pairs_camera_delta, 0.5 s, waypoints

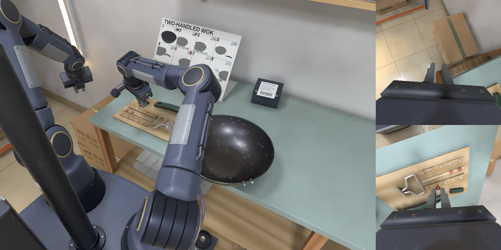R -186 -90 1071, 3 51 86, -74 -56 36, 11. L -464 -154 1128, -25 37 89, 86 -34 38, 17. Base. Camera 746, 0 -74 -67

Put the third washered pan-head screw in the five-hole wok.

R: position x=+62 y=+9 z=-60 rotation rx=+1.6 ry=-1.2 rz=+32.9 grip=-2 | L: position x=+122 y=+11 z=-14 rotation rx=+0.0 ry=+0.1 rz=+0.0 | base forward=+0 left=+0 turn_left=+0.0
